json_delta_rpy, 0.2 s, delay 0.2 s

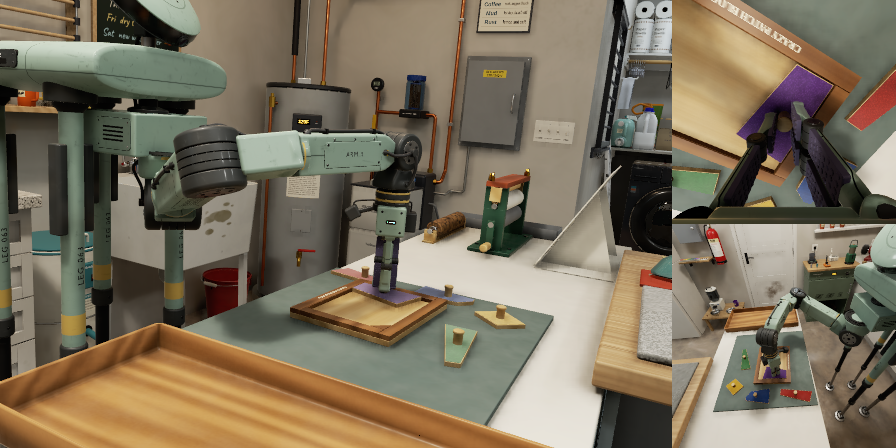R 654 112 54, 0 0 -100, -39 92 0, 15. Base. Camera 1036 -868 360, -44 88 -19, 88 46 7

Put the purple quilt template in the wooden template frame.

{"arm": {"grip": 0.31}}
